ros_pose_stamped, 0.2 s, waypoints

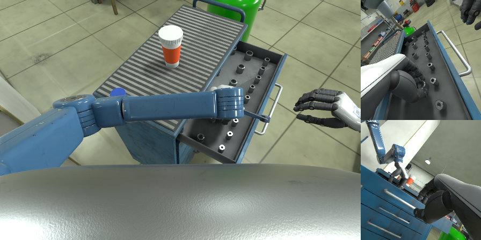R 544 -477 816, 42 70 -58, 30 49 82, 28, tips 22 42 176, 30 91 178, 5 92 178, -17 92 172, -40 95 155. L 550 -190 784, 0 0 -100, -96 27 0, 27, tips 22 -41 177, 30 -90 178, 5 -90 179, -17 -84 173, -39 -86 155. Camera 124 -5 1465, 51 0 -86, -1 -100 0
right_pose: {position: {x: 0.5436, y: -0.4774, z: 0.8165}, orientation: {x: 0.239, y: 0.856, z: 0.444, w: 0.119}}
right_gripper: {position: 0.0279}
right_thumb: {thumb_x: 0.0216, thumb_y: 0.0422, thumb_z: 0.1764}
right_index: {index_x: 0.0298, index_y: 0.0911, index_z: 0.1779}
right_middle: {middle_x: 0.0054, middle_y: 0.0916, middle_z: 0.1777}
right_ring: {ring_x: -0.0173, ring_y: 0.0919, ring_z: 0.1722}
right_little: {little_x: -0.0395, little_y: 0.0946, little_z: 0.1553}
left_pose: {position: {x: 0.5500, y: -0.1898, z: 0.7844}, orientation: {x: 0.605, y: -0.796, z: 0.001, w: 0.001}}
left_gripper: {position: 0.0274}
left_thumb: {thumb_x: 0.0215, thumb_y: -0.0412, thumb_z: 0.1769}
left_index: {index_x: 0.0300, index_y: -0.0903, index_z: 0.1784}
left_middle: {middle_x: 0.0053, middle_y: -0.0896, middle_z: 0.1787}
left_ring: {ring_x: -0.0175, ring_y: -0.0836, ring_z: 0.1727}
left_little: {little_x: -0.0392, little_y: -0.0859, little_z: 0.1552}

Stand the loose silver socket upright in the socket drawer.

right_pose: {position: {x: 0.5434, y: -0.4775, z: 0.8166}, orientation: {x: 0.238, y: 0.856, z: 0.444, w: 0.119}}
right_thumb: {thumb_x: 0.0218, thumb_y: 0.0420, thumb_z: 0.1764}
right_index: {index_x: 0.0298, index_y: 0.0910, index_z: 0.1780}
right_middle: {middle_x: 0.0053, middle_y: 0.0920, middle_z: 0.1780}
right_ring: {ring_x: -0.0174, ring_y: 0.0919, ring_z: 0.1722}
right_little: {little_x: -0.0394, little_y: 0.0947, little_z: 0.1552}
left_pose: {position: {x: 0.5499, y: -0.1907, z: 0.8062}, orientation: {x: 0.605, y: -0.796, z: 0.000, w: 0.001}}
left_gripper: {position: 0.0352}
left_thumb: {thumb_x: 0.0215, thumb_y: -0.0362, thumb_z: 0.1769}
left_index: {index_x: 0.0300, index_y: -0.0963, index_z: 0.1784}
left_middle: {middle_x: 0.0053, middle_y: -0.0956, middle_z: 0.1787}
left_ring: {ring_x: -0.0175, ring_y: -0.0906, ring_z: 0.1727}
left_little: {little_x: -0.0392, little_y: -0.0929, little_z: 0.1552}
